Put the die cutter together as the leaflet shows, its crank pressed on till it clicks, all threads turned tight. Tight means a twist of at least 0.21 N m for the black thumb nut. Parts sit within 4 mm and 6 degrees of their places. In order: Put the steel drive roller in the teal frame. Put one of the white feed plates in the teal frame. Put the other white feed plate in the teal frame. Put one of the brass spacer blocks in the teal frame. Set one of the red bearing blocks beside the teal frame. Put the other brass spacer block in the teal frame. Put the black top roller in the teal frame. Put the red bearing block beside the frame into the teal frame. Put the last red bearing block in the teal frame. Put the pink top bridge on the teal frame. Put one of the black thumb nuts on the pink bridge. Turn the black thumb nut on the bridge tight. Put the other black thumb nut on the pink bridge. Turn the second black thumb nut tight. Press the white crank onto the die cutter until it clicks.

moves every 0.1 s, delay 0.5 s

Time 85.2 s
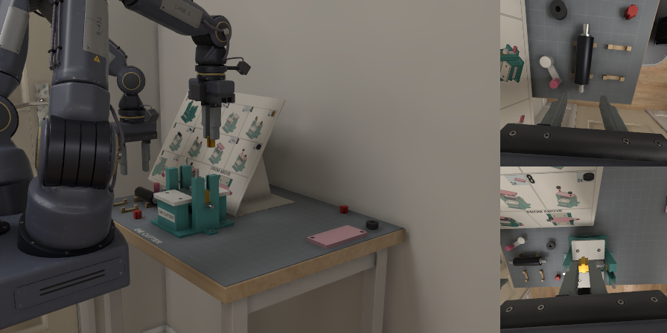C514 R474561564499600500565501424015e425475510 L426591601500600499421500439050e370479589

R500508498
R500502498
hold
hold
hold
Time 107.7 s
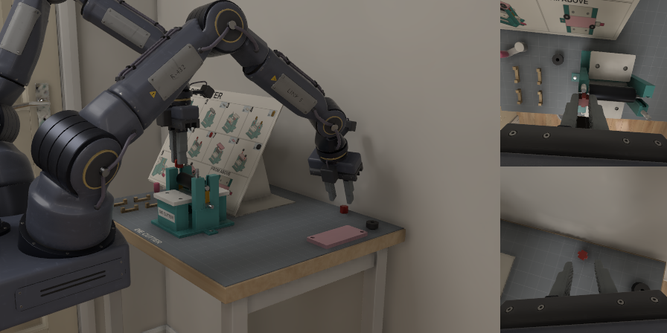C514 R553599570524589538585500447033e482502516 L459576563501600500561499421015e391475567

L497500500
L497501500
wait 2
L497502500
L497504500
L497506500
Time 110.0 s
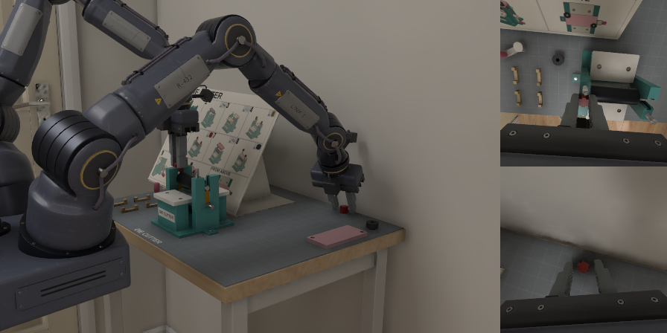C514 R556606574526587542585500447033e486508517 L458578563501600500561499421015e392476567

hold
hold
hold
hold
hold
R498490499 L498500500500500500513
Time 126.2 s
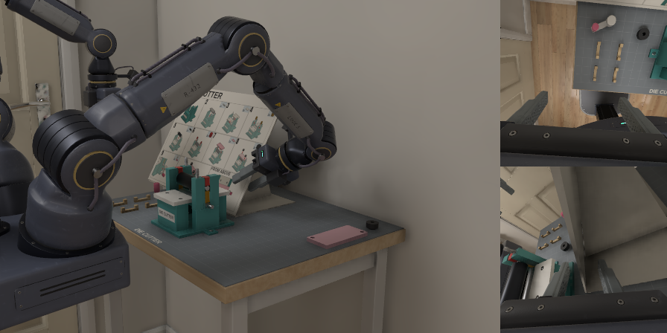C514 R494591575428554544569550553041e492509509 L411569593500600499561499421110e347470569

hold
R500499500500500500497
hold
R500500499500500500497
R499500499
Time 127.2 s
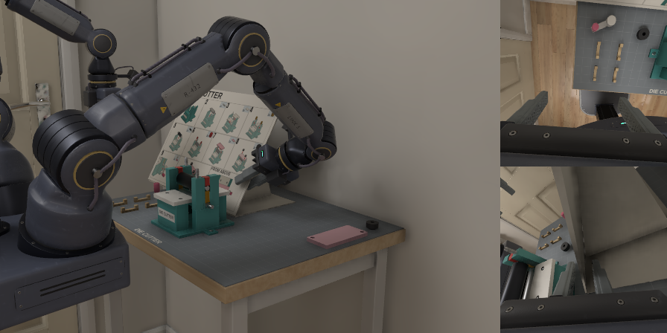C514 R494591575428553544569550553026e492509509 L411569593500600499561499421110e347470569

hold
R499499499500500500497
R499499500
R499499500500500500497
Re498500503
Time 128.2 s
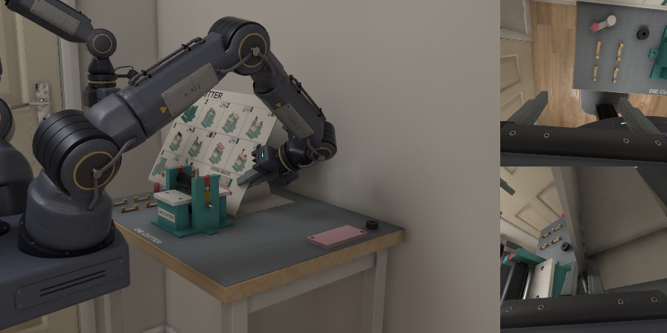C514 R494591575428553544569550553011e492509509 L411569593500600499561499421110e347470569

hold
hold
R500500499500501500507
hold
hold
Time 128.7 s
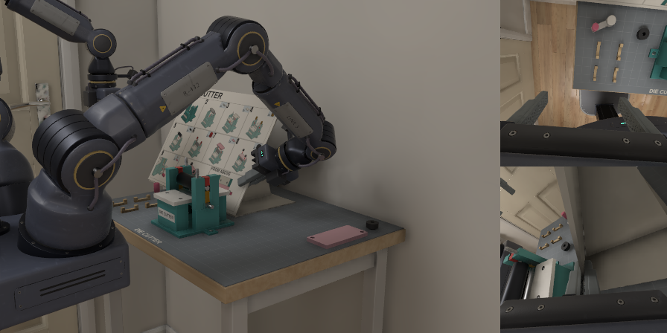C514 R494591575428554543569550553003e492509510 L411569592500600499561499421110e347470569

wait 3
R504500494
R509500487
R515500480
R518500475
R519499473
R519499473500500499500
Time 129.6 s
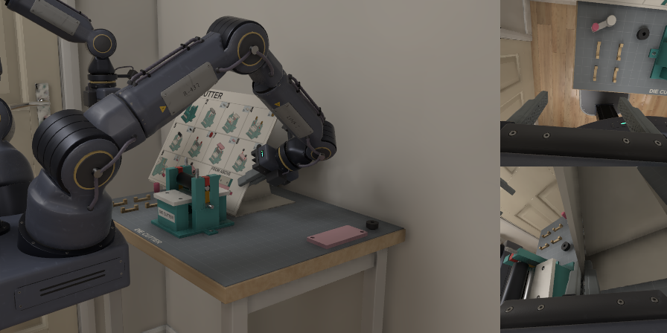C514 R494591575428554543569550553003e492509510 L411569593500600499561499421110e347470569

R518499474
R517499476e506504492
R518499475e506505492
R517499476e507505491
R517499476e508505489
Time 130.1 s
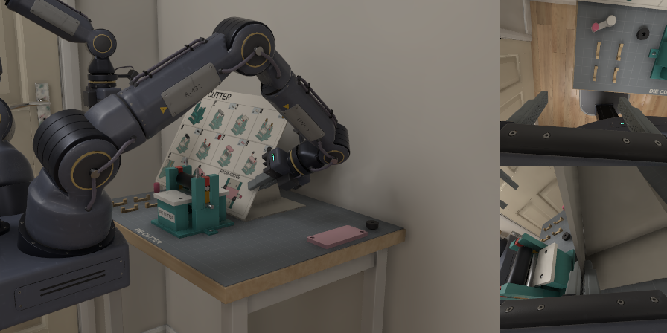C514 R501591566428553544569550553003e495509505 L411569593500600499561499421110e347470569

R516499477e507505490
R512499482e505505493
R508499488501500500540
R503499494501500500540
R501499498501500500540
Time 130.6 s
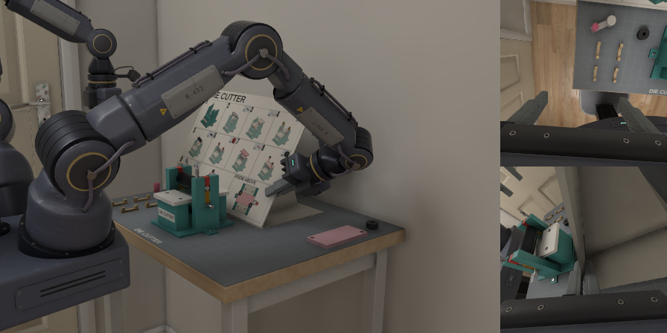C514 R510591553428554544569550553003e498511500 L411569593500600499561499421110e347470569

R499499500501500500540
R499499500500500500540
R499499500500500500540
R499499500500500500540
R499499500501500500531
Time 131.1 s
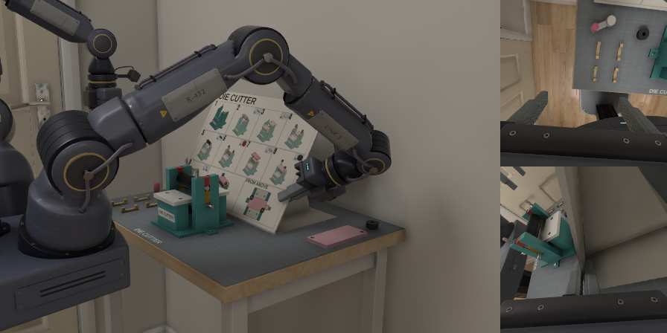C514 R516591545428554544569550553003e500512496 L411569592500600499561499421110e347470569

hold
hold
hold
hold
hold
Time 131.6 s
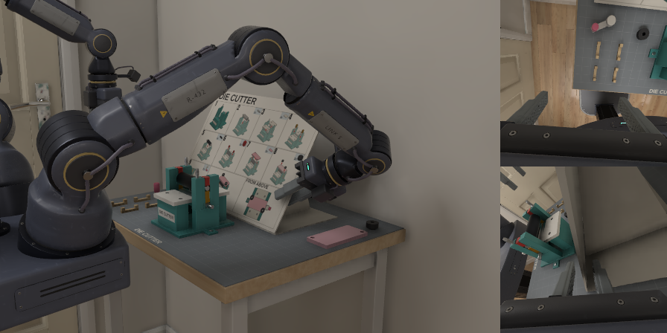C514 R516591545428553544569550553034e500512496 L411569592500600499561499421110e347470569

hold
R504499493
R509499487
R513500481
R514500479
R513500481
R509499488499500499500
R506496494497502495500
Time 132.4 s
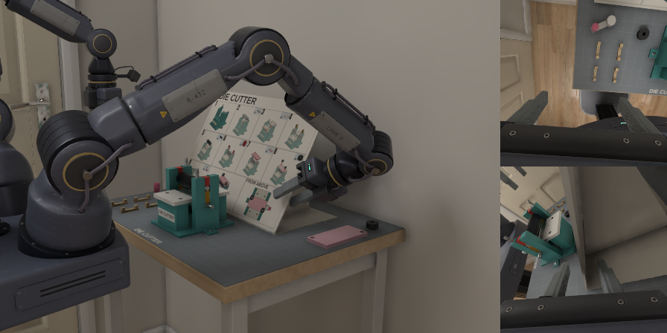C514 R517591544428553544569549553044e501513495 L411569593500600499561499421110e347470569

R506493498494506490536
R510494499488513483500
R515498499483519477500e469455506
R519500498479524475500e464456511
R520501497477527477500e463463515
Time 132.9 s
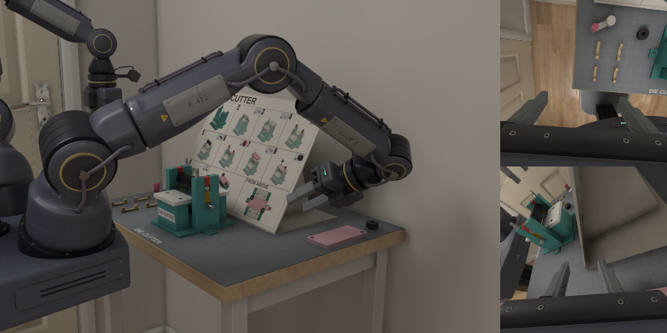C514 R524591535428554544569549552044e503516491 L411569592500600499561499421110e347470569

R520502496477529481500e466473520
R519502495478531484500e469484528
R518503494479534488500e473494535
R516505494481536493500e479506540
R515508495484536498500
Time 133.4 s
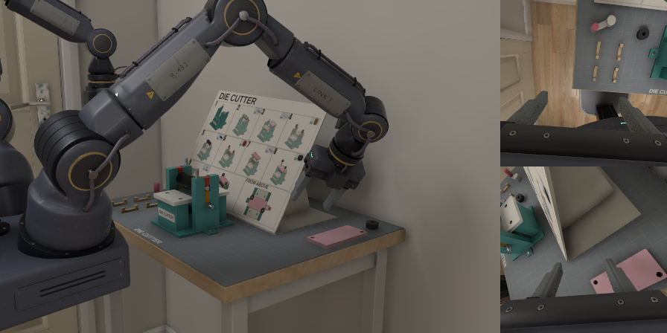C514 R531590535466585540594530515073e491497493 L411569592500600500561499421110e347470569

R513513496486535501500
R509519496490529502500
R506524497494521503500
R503521498497511502500
R501516499499505501500
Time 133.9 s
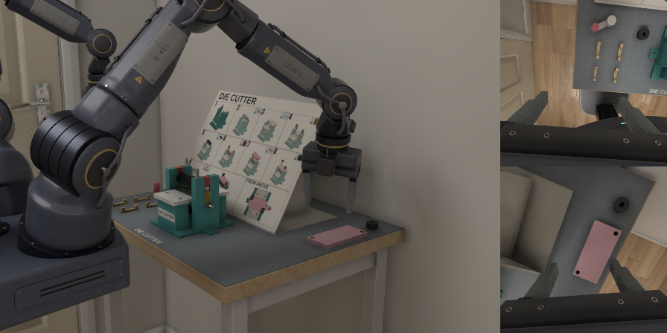C514 R541592532501599513588505452080e476490508 L411569593500600500561499421110e347470569

R499508500
hold
hold
hold
R500504499
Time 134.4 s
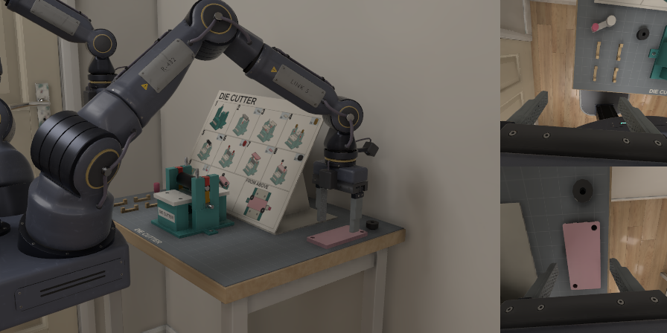C514 R545602531500600499563499423080e478502520 L411569593500600499561499421110e347470569

R500508499
R500510499500501500500
R500507499
R500504499501501500500
hold
hold
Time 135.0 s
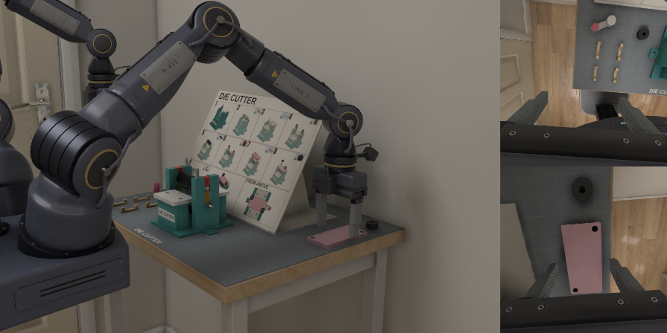C514 R545605531500600499563500422080e479504521 L411569592500600499561499421110e347470569

R499499500500500500460
R499499500500500500460
R499499500500500500460
hold
R500499499500500500460
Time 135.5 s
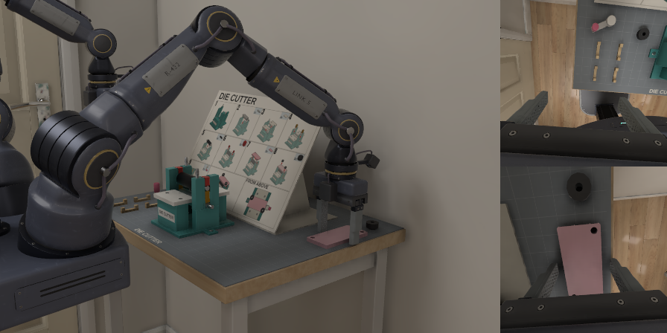C514 R545608531500600500562500421080e481505521 L411569592500600499561499421110e347470569

R500499499500500500490
R499499499500500500490
R499499500500500500490
hold
hold
hold
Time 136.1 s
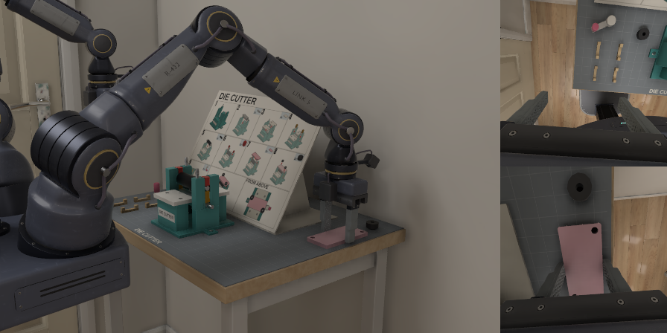C514 R545608531500600500562500421057e481505521 L411569593500600499561499421110e347470569

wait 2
R499490499
R499480499
R500464499e489485497
R500451499
R499441500
R498437499500499500500
R493438497500494500500
R485442495500486500500e478473484
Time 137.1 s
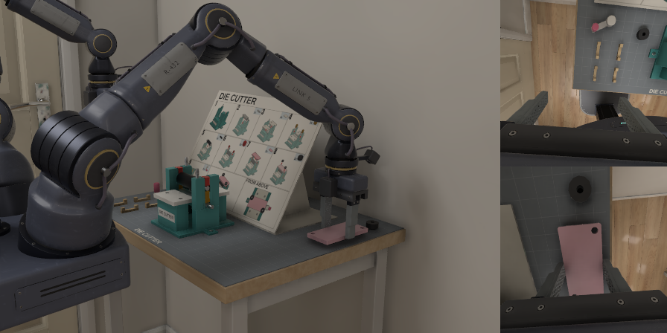C514 R545604531500600500562500421057e480503520 L411569593500600499561499421110e347470569

R469461491500473500500
R455479488500462500500
R445492491499457500500
R441496498499457500500
R439497508500461501500
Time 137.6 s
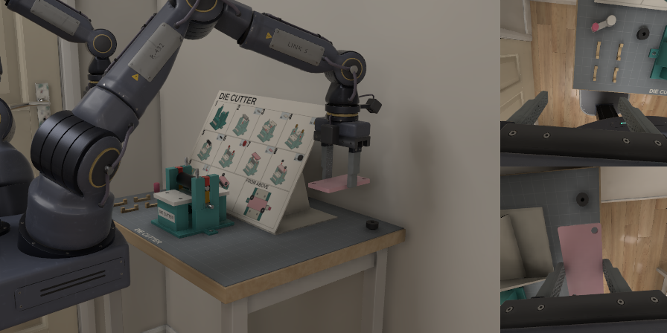C514 R544575531500600500564500423057e472491514 L411569593500600499561499421110e347470569

R439497516500466501500e472485475
R440498523500470500500
R440498527500473500500
R441498529500475501500
R444498528500477501500
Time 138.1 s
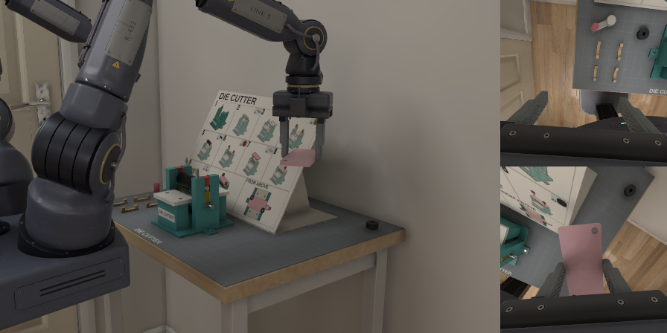C514 R521564527500600500597500476057e455474499 L411569592500600499561499421110e347470569

R447499527500478500500e483498502
R449501526500479500500e483499506
R460507520500483500500
R471514514500488501500
R484516507500494501500
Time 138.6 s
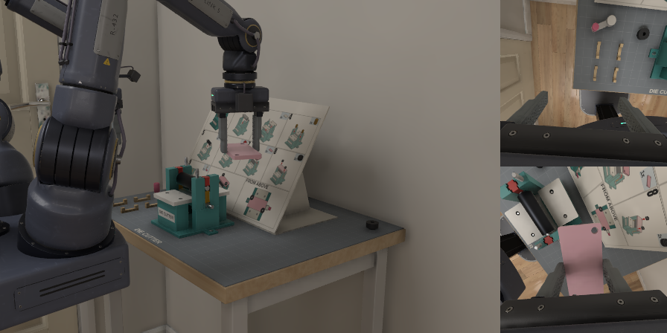C514 R491564539500600500595500530057e443469489 L411569593500600499561499421110e347470569

R494513502
R499507499501499500500
R500502499
hold
R500499499
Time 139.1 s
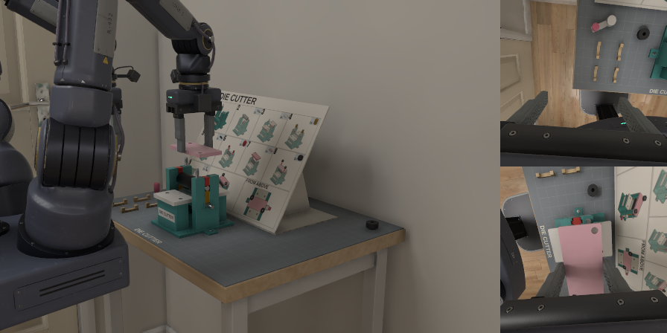C514 R468567551500600499580500560057e436469492 L411569593500600499561499421110e347470569

hold
R501501498500501500500
R501503498
R501505498
R500505499
R500505499
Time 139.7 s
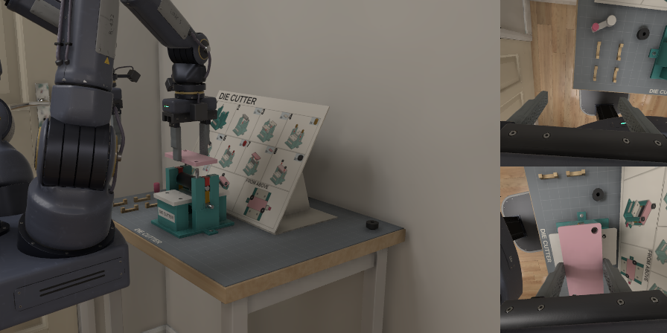C514 R466571552500600500579500562057e436469494 L411569593500600499561499421110e347470569

R499505499
R500505499
R500505499
R500505499
R499505499
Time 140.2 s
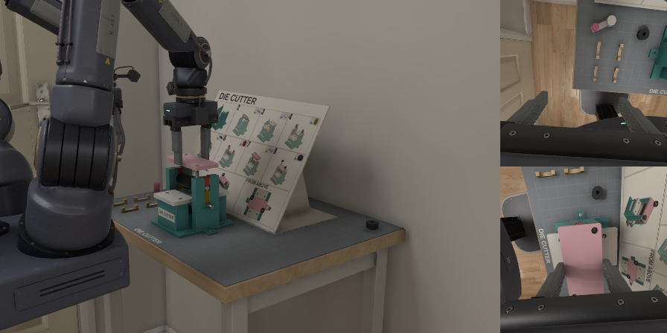C514 R467573552500600499579500561057e437470495 L411569593500600499561499421110e347470569

R499505499
R499504499
R500502499
R500499499
hold
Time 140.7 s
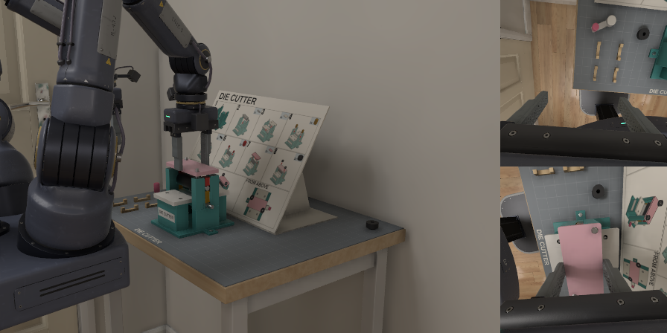C514 R467576552500600499579500561057e437470497 L411569593500600499561499421110e347470569

hold
hold
hold
hold
R499499499500500500515
hold
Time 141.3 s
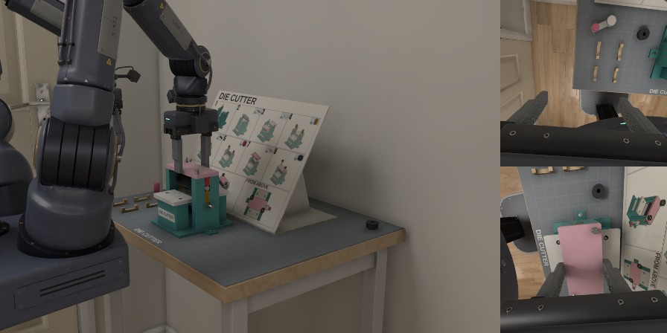C514 R467577552500600499579500561057e437470498 L411569593500600499561499421110e347470569

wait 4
R500496499
R500489499
R505478498500502500500
R513467495500505500500
R526466490500509500474
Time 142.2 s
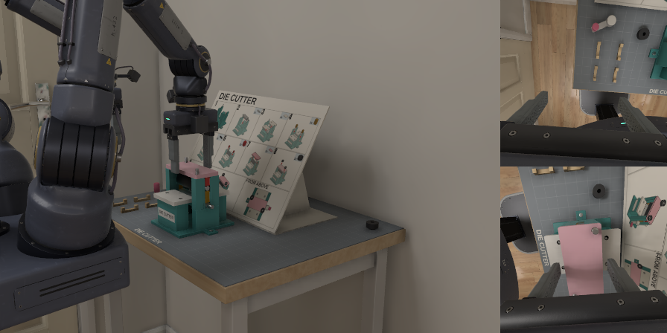C514 R467577552500600499579501561072e437470498 L411569593500600499561499421110e347470569

R540473485500513500500
R552485482500517500500e512502500
R557495481500519500500
R557501480500519499500
R559503479500520499500
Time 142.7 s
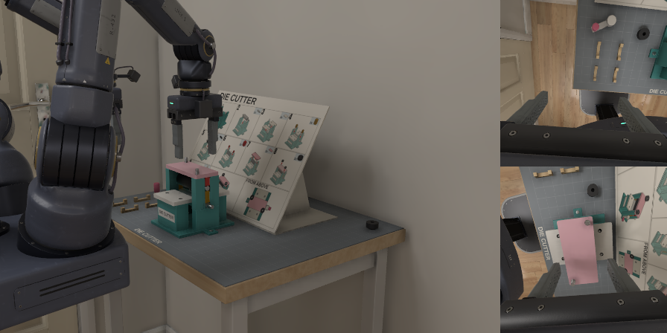C514 R471567551500600500582500557072e438469493 L411569593500600499561499421110e347470569

R559504481500520499500
R559505483500521500500
R561505486500523500500e530519527
R560505491500524499500
R561506498500527499500
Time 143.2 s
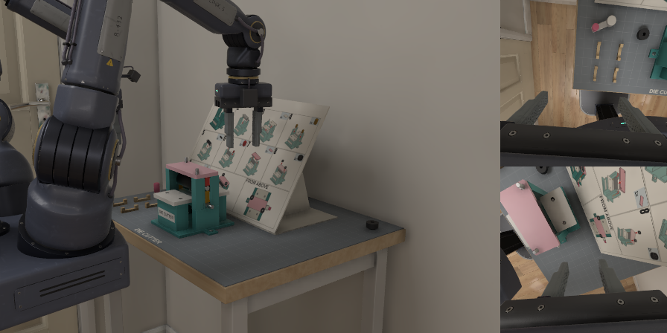C514 R498562542500600500596500529046e445470493 L411569593500600499561499421110e347470569

R560507506500529499500
R559509513500531499500
R556512519501532499500
R550521520501531499500
R542535518501526499500
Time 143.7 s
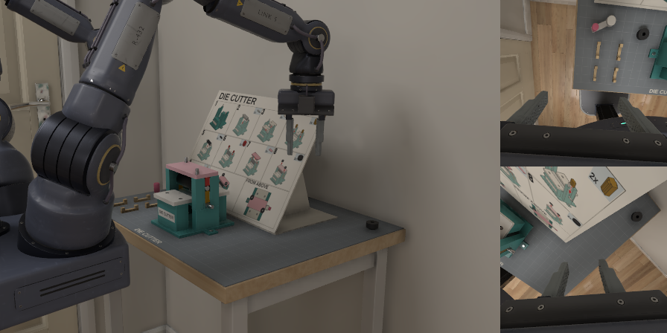C514 R529565535499600499599501489046e460479504 L411569593500600499561499421110e347470569

R531546514500519499500
R519552508501512500500
R508549504501505499500
R502542502e503520508
R499531502
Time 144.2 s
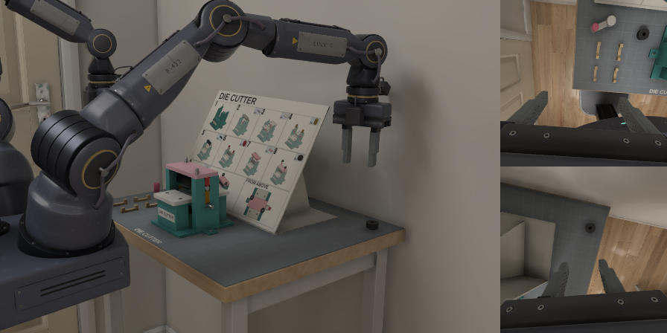C514 R559573542499600499579500438046e483503516 L411569593500600500561499421110e347470569

R499521500500500500500
R499511499
R499505499
hold
hold
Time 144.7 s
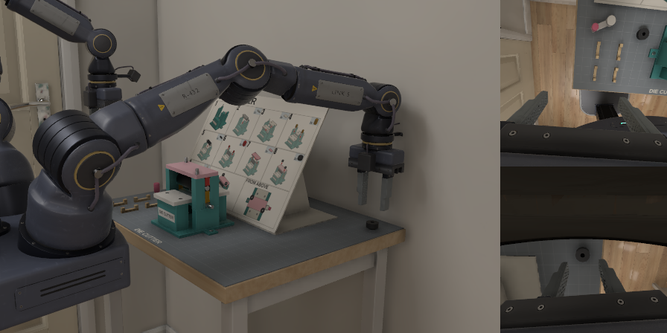C514 R566598545500600500569500427046e494523519 L411569592500600499561499421110e347470569

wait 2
R499504500
R500510501
R500513501
R500510501
R499506500
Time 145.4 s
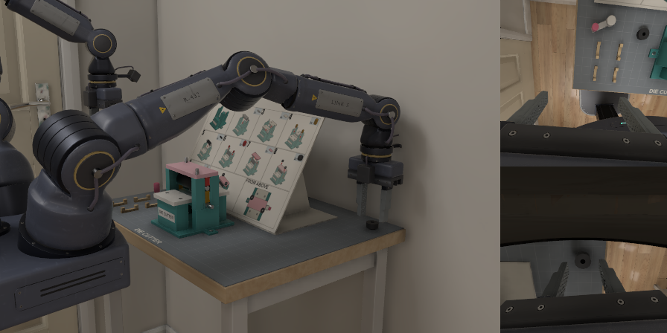C514 R566602545500600500568500427046e494526520 L411569592500600499561499421110e347470569

hold
hold
R499498500500500500474
hold
hold
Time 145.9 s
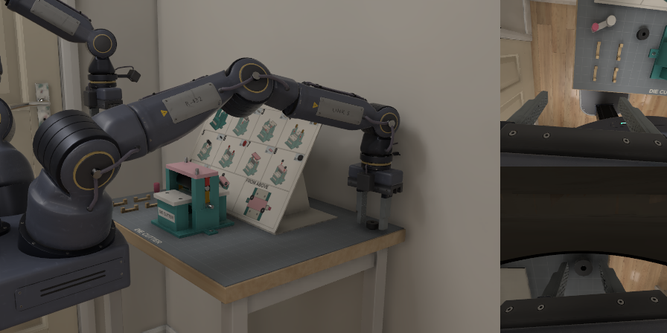C514 R566607546499600500568500427046e495529520 L411569592500600499561499421110e347470569

hold
hold
hold
hold
hold
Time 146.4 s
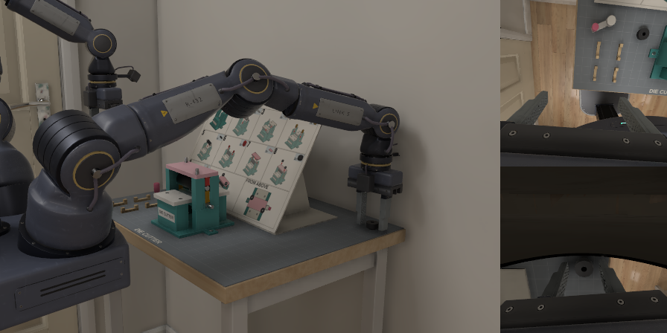C514 R566607546499600500568500427046e495529520 L411569592500600499561499421110e347470569

R499499499500500499493
R499499499500500499504
hold
hold
hold
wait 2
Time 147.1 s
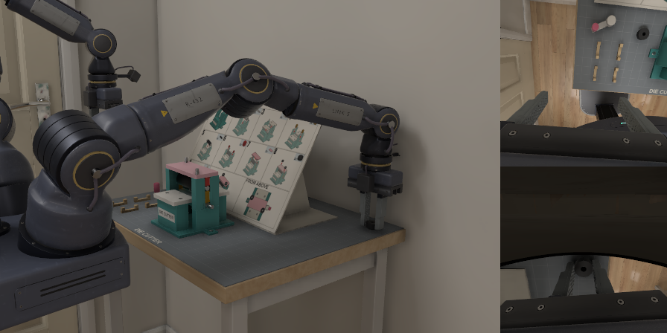C514 R566607546500600500568500427027e495529520 L411569592500600499561499421110e347470569

R499491500
R499481499
R497466498500496500500
R493458495500491500500
R483458490500478500500
R474465483500465501500e476454496
R469476480500457501500
R468483479500455500500
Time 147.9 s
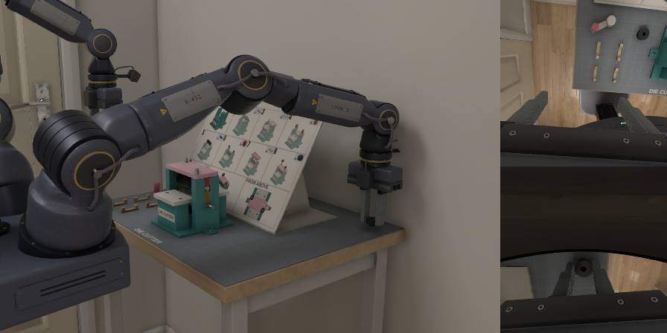C514 R566604546500600499568499427027e494527520 L411569593500600499561499421110e347470569

R467487479500455500500
R467487480500455501500
R466487482499455501500
R465487484499456500500e479470476
R462487487500456500500e478472475
